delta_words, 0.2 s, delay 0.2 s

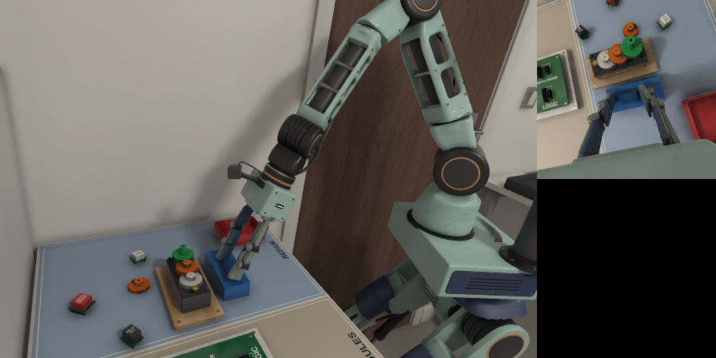R -23 443 596, -38 91 -19, -45 1 89, 54. Camera 504, 5 40 92, 99 -11 0

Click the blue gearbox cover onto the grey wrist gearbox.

R right 0 tipaway 0 close 40
